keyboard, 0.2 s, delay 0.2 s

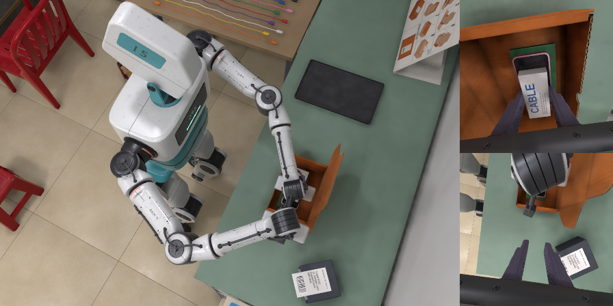R 107 1334 276, 4 99 10, 92 0 -39, 32. L 182 1527 488, 15 93 35, -92 0 39, 48. Base. Camera 2422, -4 93 38, 100 4 0

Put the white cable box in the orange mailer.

R> d10 w3 i7 e1 l3 L> r4 z12
